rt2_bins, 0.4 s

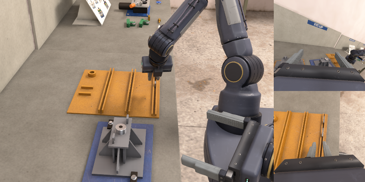R 362 -335 81, 9 -49 -87, -98 -18 0, 23. L 261 309 323, 88 -47 -7, -44 -86 26, 110. Base. Camera 356 801 736, 5 -84 -54, -100 -7 2

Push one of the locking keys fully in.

0 123 98 110 128 129 98 209 128 128 128 128 128 128 0 128 128 128
